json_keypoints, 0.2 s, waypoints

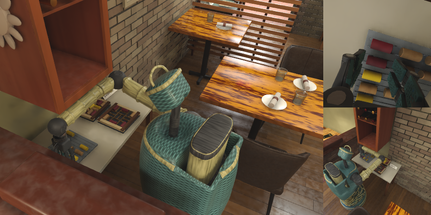R 549 258 71, 0 0 -100, 100 7 0, 59. Base. Camera -338 755 1202, 40 -66 -64, -83 -55 5
{"arm": {"points": [548.4, 257.4, 190.6, 509.1, 255.1, 70.5, 588.1, 260.7, 70.7]}, "base": [0.0, 0.0, 0.000]}

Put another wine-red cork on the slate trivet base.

{"arm": {"points": [547.9, 257.0, 188.0, 508.4, 254.9, 67.9, 588.0, 260.4, 68.1]}}
